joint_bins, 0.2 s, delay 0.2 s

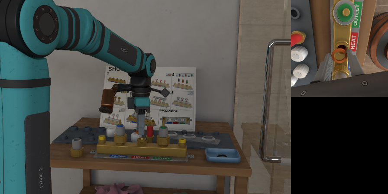R joints 31 -3 110 0 72 -123, 535 -288 89, 0 1 -100, -100 -2 0, 32. Camera -603 -155 421, 97 -13 -19, -13 -99 1

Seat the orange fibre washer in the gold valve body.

128 128 128 128 128 128 68
